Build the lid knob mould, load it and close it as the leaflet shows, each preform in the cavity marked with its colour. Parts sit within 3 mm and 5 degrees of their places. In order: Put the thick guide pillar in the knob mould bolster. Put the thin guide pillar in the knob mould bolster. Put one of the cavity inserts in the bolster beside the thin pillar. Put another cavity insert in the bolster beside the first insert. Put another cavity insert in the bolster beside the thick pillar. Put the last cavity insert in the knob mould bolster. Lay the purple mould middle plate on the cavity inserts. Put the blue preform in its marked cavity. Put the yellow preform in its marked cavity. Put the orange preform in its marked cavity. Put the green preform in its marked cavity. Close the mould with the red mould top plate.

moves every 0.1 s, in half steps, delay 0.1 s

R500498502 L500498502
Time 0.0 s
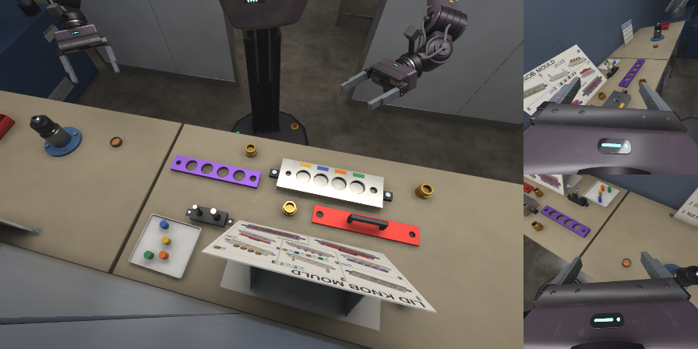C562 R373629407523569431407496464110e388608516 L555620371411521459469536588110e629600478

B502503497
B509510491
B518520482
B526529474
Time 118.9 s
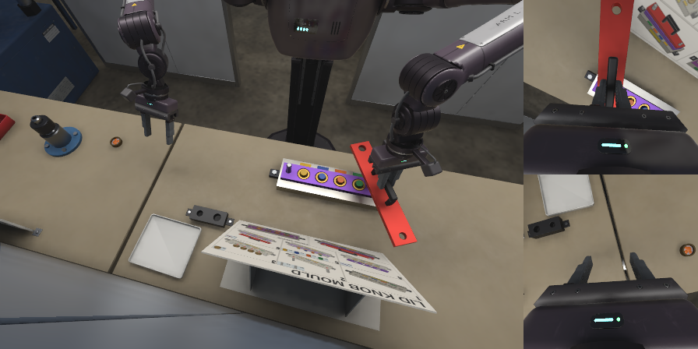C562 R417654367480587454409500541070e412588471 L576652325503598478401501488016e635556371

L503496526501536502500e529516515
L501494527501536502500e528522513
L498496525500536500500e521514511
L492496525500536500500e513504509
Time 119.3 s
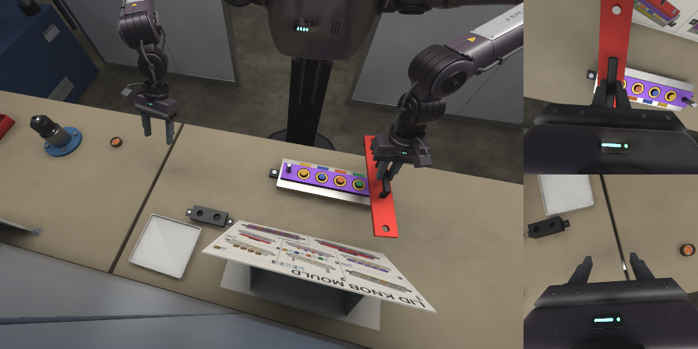C562 R417654367480587454409500541070e412588471 L576652330497598478401500513016e640559374

L488496524500536500500e508500508
L485494522500536500500e508500506
L485494521500536500500e503500503
L482496517498536501500e500498500
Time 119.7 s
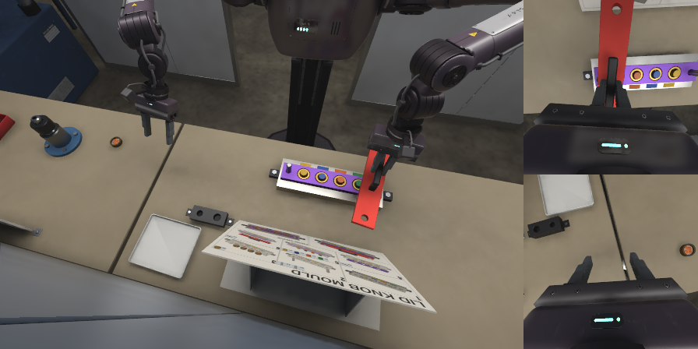C562 R417654367480587454409500541070e412588471 L573652335491598480409500541016e643560376

L479496516499538502500e496498499
L479496514501538502500
L478496510500536500500
L475494508500536500500
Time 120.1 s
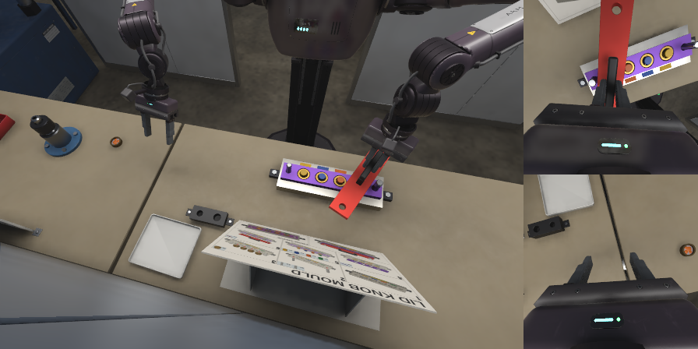C562 R417654367480587454409500541070e412588471 L568652338485598484425500566016e643560376

L475494508500536500500
L477496508498536501500
L479496507498536501500
L479496506501536502500e481490490
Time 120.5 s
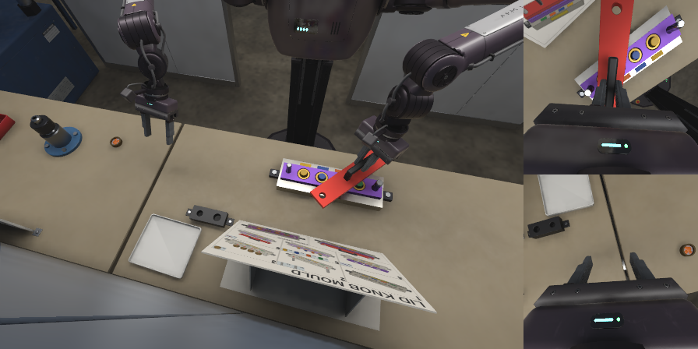C562 R417654367480587454409500541070e412588471 L562652339481598488447500585016e640559374

L477496506501536502500
L477496506500536500500
L477496506500536500500
L479496507500536500500
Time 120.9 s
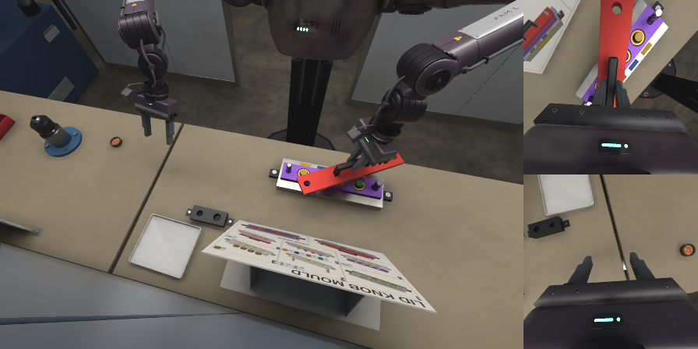C562 R417654367480587454409500541070e412588471 L556652340479598495473499596016e636557372

L479498507498536501500
L479498507498536501500
L479498507500536500500
L481500505501532502500
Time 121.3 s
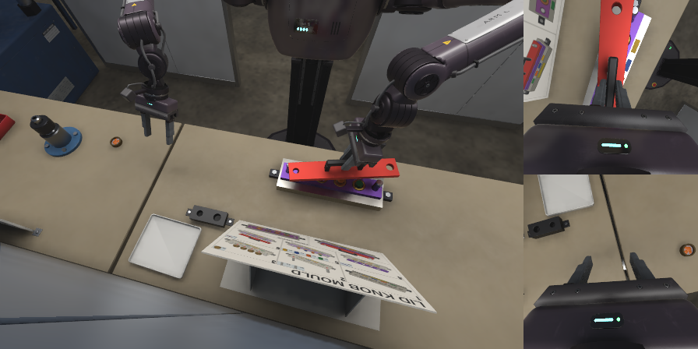C562 R417654367480587454409500541070e412588471 L551653341478598501502500600016e631556369

L485502504501526502500
L491502504500522500500
L495502505500516500500
L497502503498508501500e484494496
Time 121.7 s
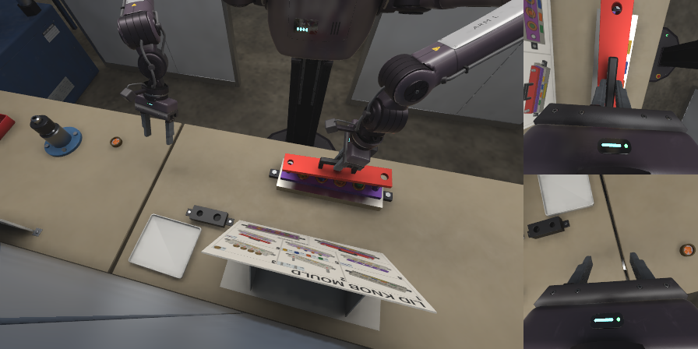C562 R417654367480587454409500541070e412588471 L547654342478597506522499598016e627556366

L501500502500504500500
hold
hold
hold
L503500503498500501500
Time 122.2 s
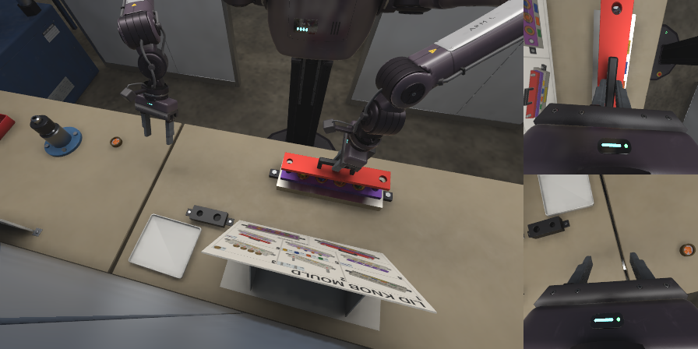C562 R417654367480587454409500541070e412588471 L547655342479597506525499597016e625555366

L503506503
L503508503
L502508501
L502510501
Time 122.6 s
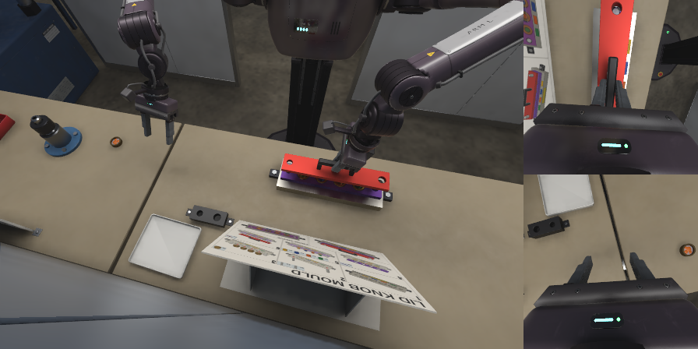C562 R417654367480587454409500541070e412588471 L547657342478598505525500597016e625556366

L502512501e502522491
L502518501e505532488
L502522501
L502520501
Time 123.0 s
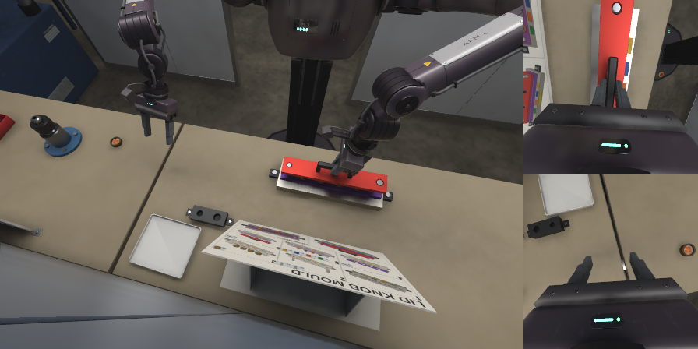C562 R417654367480587454409500541070e412588471 L547661342479598506525500597016e625560364

L503514503
L503506503
hold
hold
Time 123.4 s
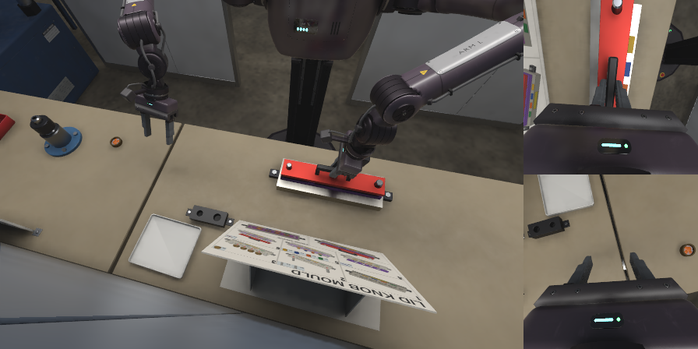C562 R417654367480587454409501541070e412588471 L547665342478597505525500597016e625563363

L502500501500498500515
hold
hold
hold
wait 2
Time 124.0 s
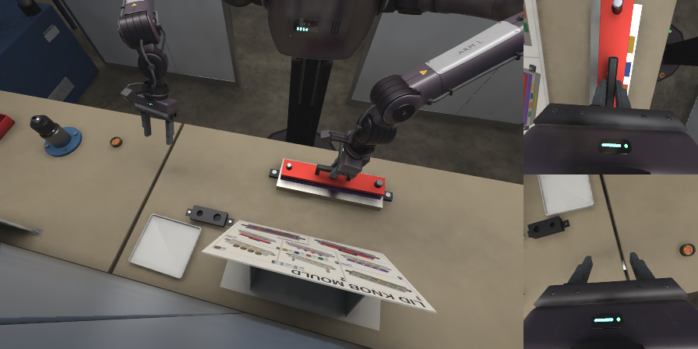C562 R417654367480587454409501541070e412588471 L547665342478597505524500597016e625563362

hold
hold
L503490503
L502478501
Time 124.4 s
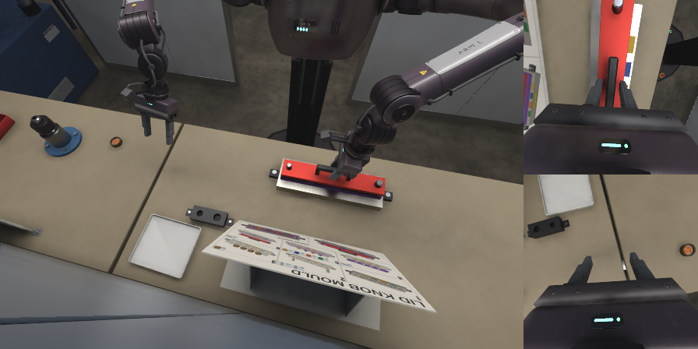C562 R417654367480587454409500541070e412588471 L547665342478598505524500597031e625563362

L511460501499496502500
L526442506501490504500
L550434508502482508539
L575438509501474510500
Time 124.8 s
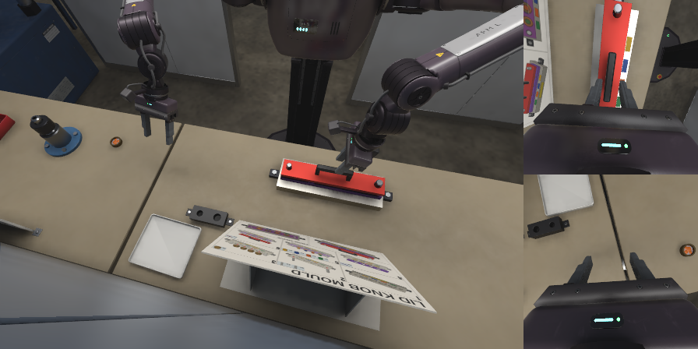C562 R417654367480587454409501541070e412588471 L551654342476597504518500598031e630560366

L590444512501468512500
L596450510501466512500e599546588
L596454510501466510500
L591458509501468510500
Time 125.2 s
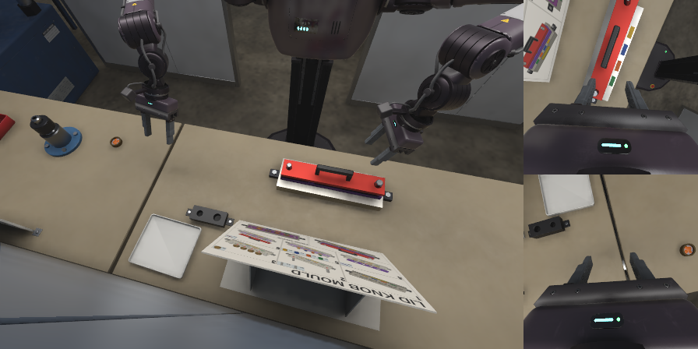C562 R418654367480587454409500541070e412588471 L573641344466594496490501600069e657569390

L581462508501472510500
L568468507498476507500
L549476506499482504500
L532486502501490502500
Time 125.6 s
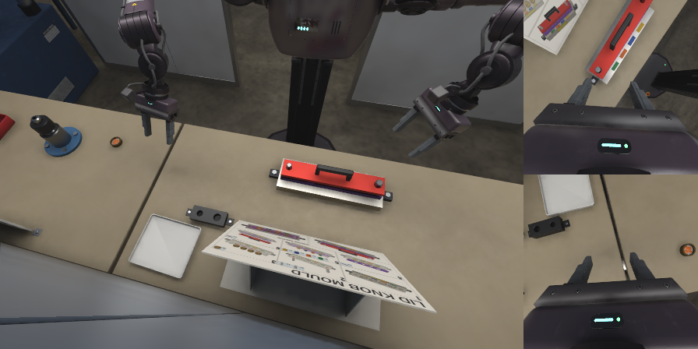C562 R418654367480587454409500541070e412588470 L587635346461592489473500596070e665579404

L519492501500494500500
hold
hold
hold
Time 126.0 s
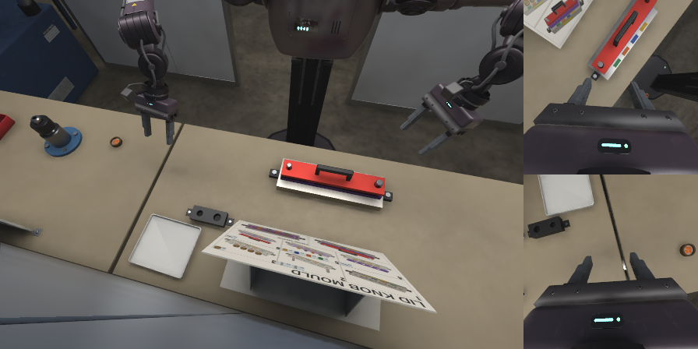C562 R417654367480587454409500541070e412588470 L590633346461591488470500595070e667582408

hold
hold
hold
hold
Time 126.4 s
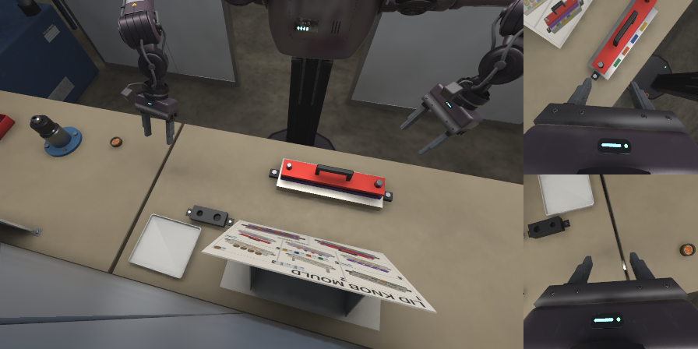C562 R418654367480587454409500541070e412588470 L590633346461591488470500595070e667582407

hold
hold
hold
hold
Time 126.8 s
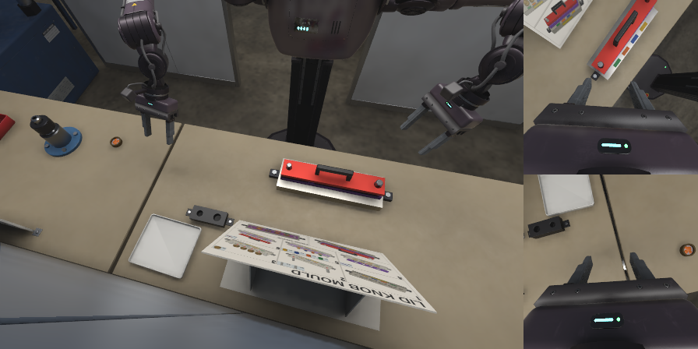C562 R417654367480587454409500541070e412588470 L590633346461591488470500595070e667582407

done
